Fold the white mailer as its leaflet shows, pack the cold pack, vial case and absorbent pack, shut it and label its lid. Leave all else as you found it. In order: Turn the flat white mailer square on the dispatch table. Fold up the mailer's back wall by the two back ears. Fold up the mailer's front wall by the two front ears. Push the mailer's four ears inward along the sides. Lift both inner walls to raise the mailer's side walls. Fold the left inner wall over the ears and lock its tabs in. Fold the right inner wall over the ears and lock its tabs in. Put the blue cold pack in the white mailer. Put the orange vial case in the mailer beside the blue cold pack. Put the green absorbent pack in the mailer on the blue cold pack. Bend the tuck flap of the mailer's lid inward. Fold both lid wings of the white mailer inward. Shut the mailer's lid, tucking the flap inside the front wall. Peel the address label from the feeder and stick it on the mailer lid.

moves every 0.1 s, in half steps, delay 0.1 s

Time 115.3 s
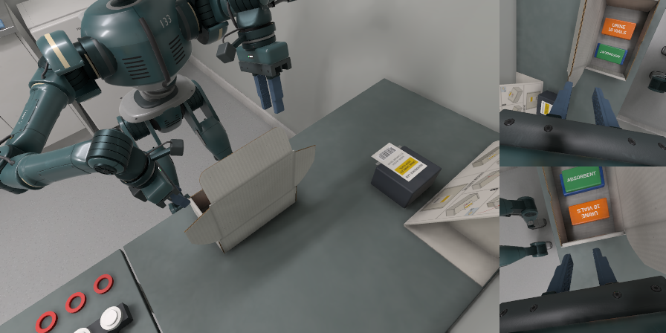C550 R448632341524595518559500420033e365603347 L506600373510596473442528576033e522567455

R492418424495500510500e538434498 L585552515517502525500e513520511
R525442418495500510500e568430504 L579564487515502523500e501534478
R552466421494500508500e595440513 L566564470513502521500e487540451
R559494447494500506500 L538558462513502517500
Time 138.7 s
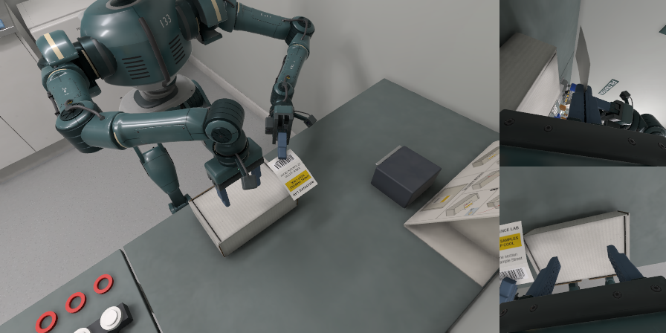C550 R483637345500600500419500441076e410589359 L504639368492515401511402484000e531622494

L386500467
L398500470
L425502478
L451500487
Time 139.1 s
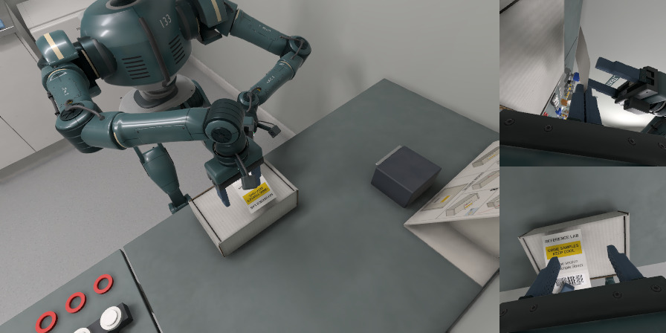C550 R483637345500600500419500441076e410589359 L479638361492515401511402484000e526631478

L478500493
hold
hold
hold
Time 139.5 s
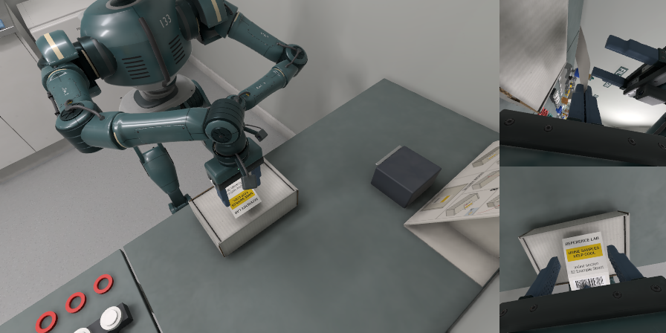C550 R483637345500600500419500441076e410589359 L472639359492515401511402484000e523633473

L496512500
L492524502
L494530502
R500504500500500500465 L498530502
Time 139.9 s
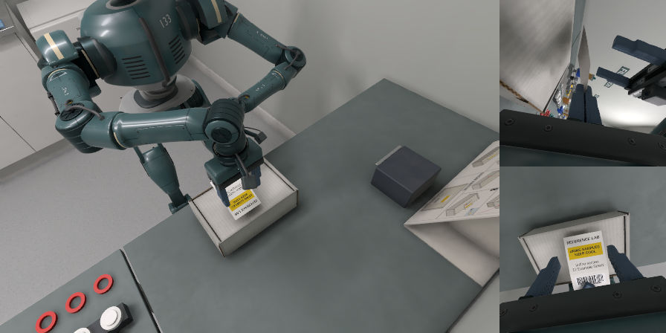C550 R483637345500600500419500441076e410589359 L471642360491515401511402484000e522635474

R498524500 L498532502
R496548500 L496532504
R496564500500502500500 L494532506
R496568500500504500500 L494528506
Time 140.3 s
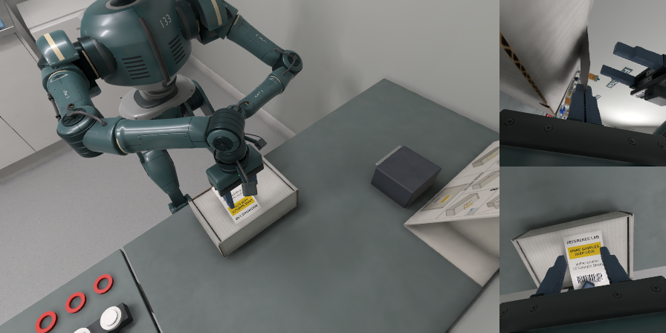C550 R483644345500600500419500441050e409592359 L470649360491515401511402484000e519639476

R496558500 L498516504
R498542500 L500506502
R500528500
R500522500
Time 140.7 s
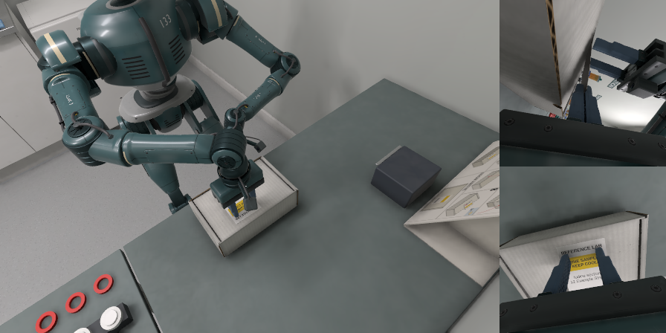C550 R482655345500600500419500442041e408598358 L470651361491515401511402484000e518642477

R500512500
hold
hold
L500500500500500500513
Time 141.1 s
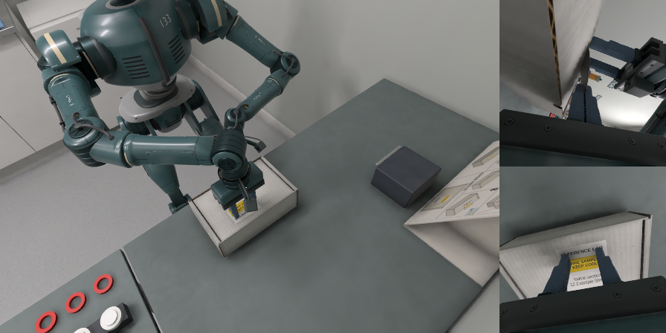C550 R482656345500600500419500442041e408599358 L470652361491515401511402484000e518642477

hold
hold
hold
L501498512
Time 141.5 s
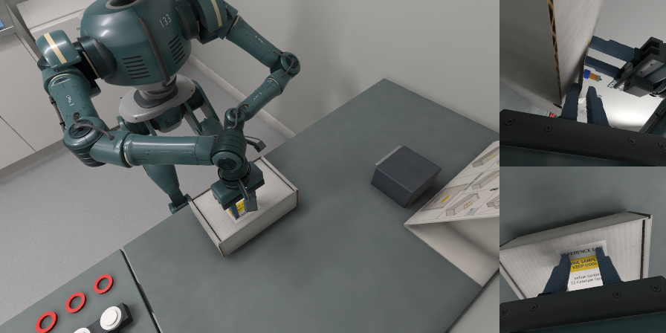C550 R482656345500600499419500442041e408599358 L470651361491515401511402485013e518642477

L504492534
L517486549500500500540
L535480554500500500540
R500504500 L555476551500500500539
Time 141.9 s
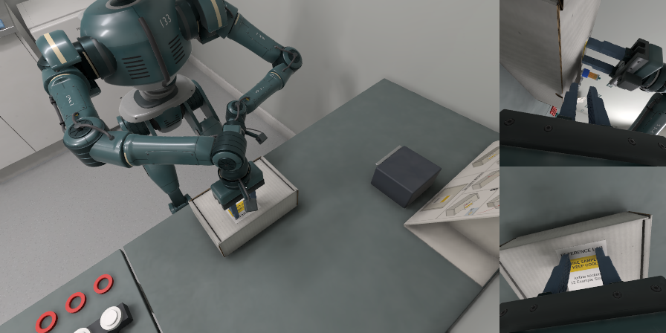C550 R482656345500600499419500442041e408599358 L472649369491515401511402484021e520641483

R500496500 L571472548
R494486506 L581472547
R487476517 L583470549
R478484527 L573472544
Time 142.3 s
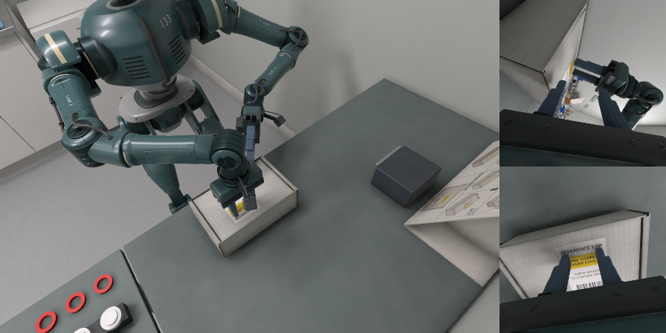C550 R481654346500600500418500442041e408599358 L488643380492515401511402484056e527631499

R472502538 L558478533
R476518531 L537488520
R489526515 L515496509
R498524504 L504500502
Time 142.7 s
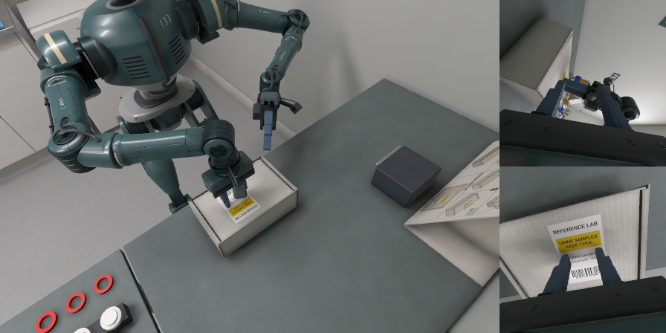C550 R477655353500600500419500442041e402599354 L499639386492515401511402484056e529622510

R500514500 L500500500
hold
R500512500
R500506500
R500496500
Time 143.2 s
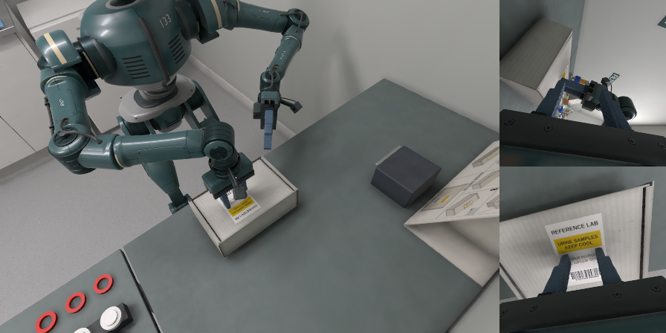C550 R477656353500600500419500442041e401600354 L499639386492515401511402485056e529621511

R496486506
R489476519
R480484529
R472502538
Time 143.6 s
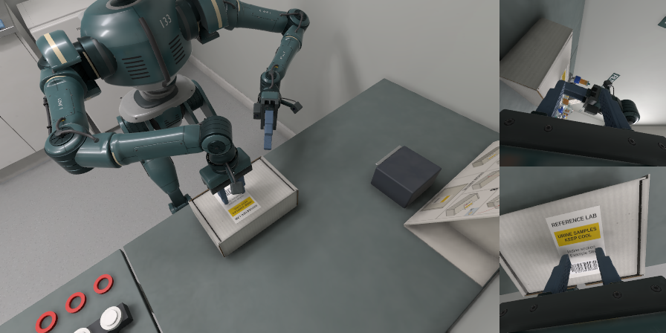C550 R475653356500600500419500442041e400599354 L499639386492515401511402484056e529621511

R476518531
R489526515
R498524502
R500514500
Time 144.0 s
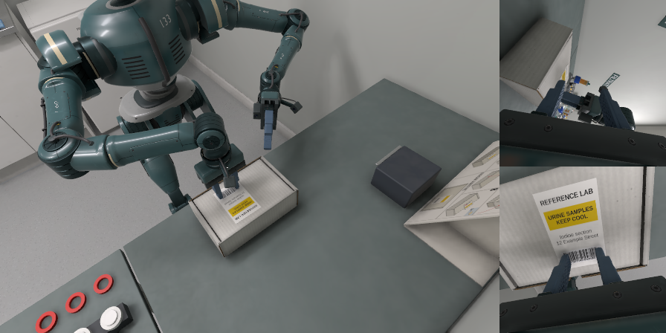C550 R471657361500600500418500442041e396600352 L499639386492515401511402485056e529621511

hold
hold
hold
R502478500
R504444496500500500537
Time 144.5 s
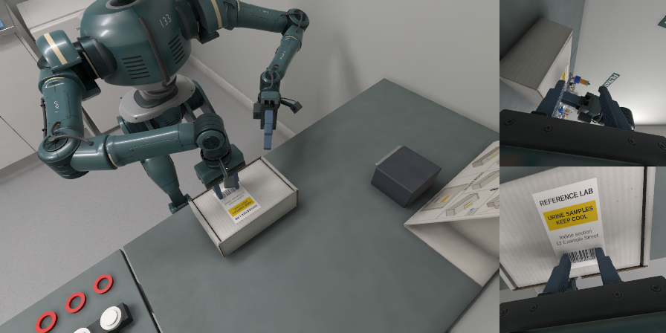C550 R471657361500600500418500442041e396601352 L499639386492515401511402485056e529621511

R515414483500500500500
R524406469
R532408456
R535414452
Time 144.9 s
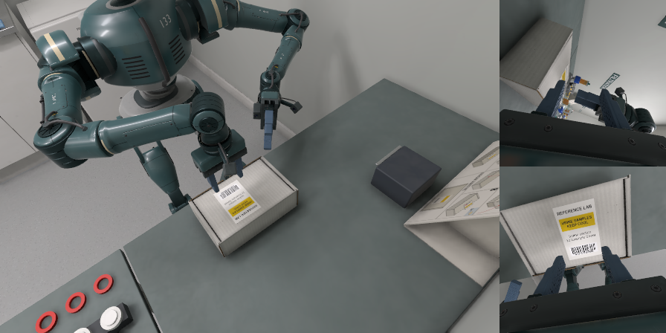C550 R475639356500600500418500442064e399593353 L499639386492515401511402484056e529621511

R532428458
R524444469
R513470481
R504490494500500498500
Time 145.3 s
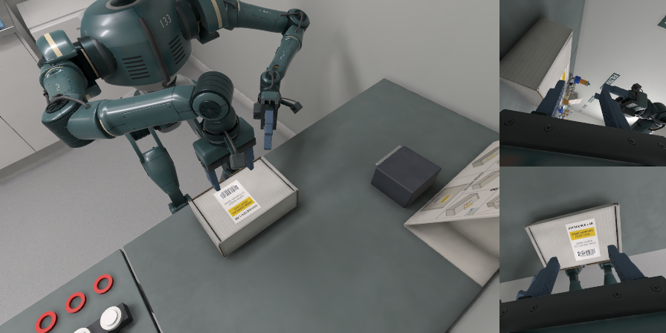C550 R481625347500600500418500442078e407584358 L499639386492515401511402484056e529621511

hold
hold
hold
hold
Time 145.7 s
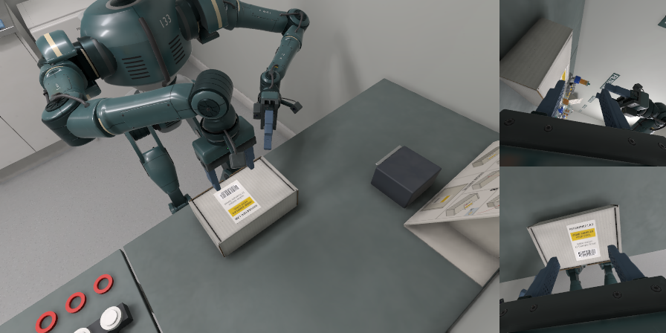C550 R481624347500600500418500442078e408583358 L499639386492515401511402484056e529621511

hold
hold
hold
hold
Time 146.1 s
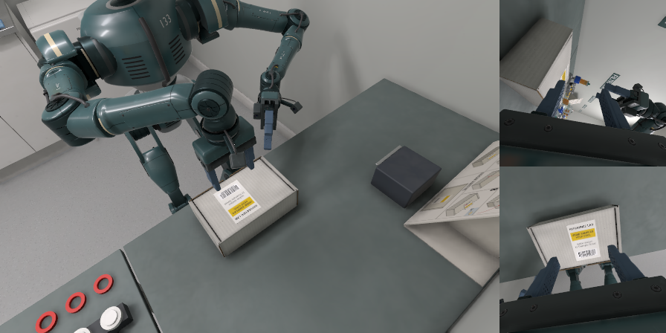C550 R481624347500600500418500442078e408583358 L499639386492515401511402484056e529621511

hold
hold
hold
hold
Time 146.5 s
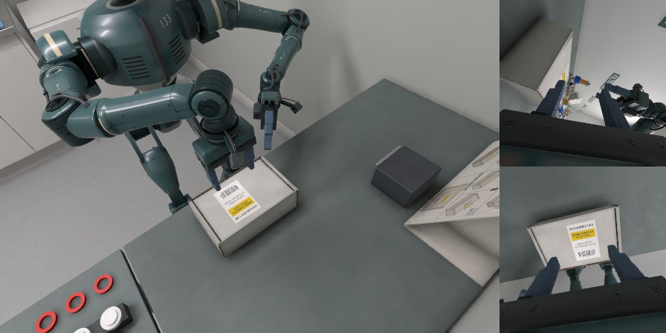C550 R481624347500600500418500442078e408583358 L499639386492515401511402484056e529621511

done
